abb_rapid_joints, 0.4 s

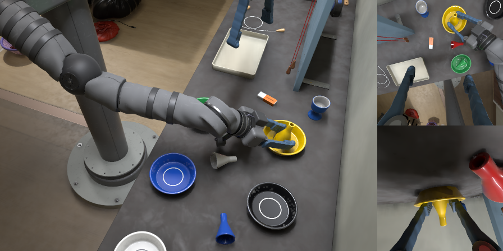R joints 50 -6 -36 39 -132 44 -56, 757 122 28, 50 66 -56, -80 60 -1, 42. L joints 90 35 -78 90 135 -127 95, 569 178 260, 0 0 -100, -8 -100 0, 124. Camera 880 -432 727, -40 47 -79, 76 64 0
T_ROB_R: MoveAbsJ [50.1,-6.4,-36.5,39.0,-132.1,43.6,-56.2], vmax, fine, tool0;
T_ROB_R: g_MoveTo 42.4;
T_ROB_L: MoveAbsJ [89.9,35.2,-78.2,90.2,135.2,-127.3,95.5], vmax, fine, tool0;
T_ROB_L: g_MoveTo 124.0;

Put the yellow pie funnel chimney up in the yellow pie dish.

T_ROB_R: MoveAbsJ [50.2,-6.4,-36.5,38.7,-132.1,43.5,-56.2], vmax, fine, tool0;
T_ROB_R: g_MoveTo 57.4;
